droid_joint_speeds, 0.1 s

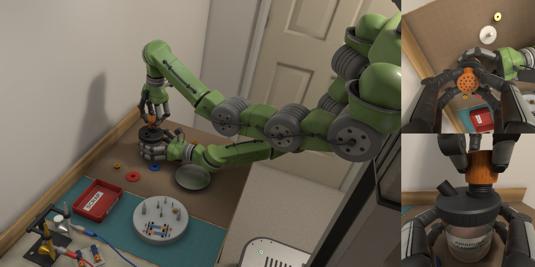R joints -36 -1 40 45 82 44 -10, 679 45 51, 99 -4 -12, -4 -100 0, 73, tips 18 -44 146, 18 45 147, -18 46 146, -18 -45 146. L joints -16 65 -3 51 120 148 116, 671 27 140, 0 0 -100, -94 35 0, 15, tips 19 15 145, 18 -16 145, -18 -16 145, -18 17 145. Torso joints 645. Base. Camera 264 901 828, 20 -77 -60, -93 -34 12

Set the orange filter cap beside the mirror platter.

[0.00, 0.00, 0.00, 0.00, 0.00, 0.00, 0.00, 0.54, 0.000, 0.000, 0.000, 0.000, 0.000, 0.000, 0.000, 0.000, 0.000, 0.000, 0.000, 0.000, 0.00, 0.01, 0.10, -0.02, -0.17, 0.21, -0.17, 1.00, 0.000, 0.000, 0.000, 0.000, 0.000, -0.010, 0.000, -0.001, -0.010, 0.000, 0.000, -0.010, 0.000, 0.000, 0.000, 0.00]
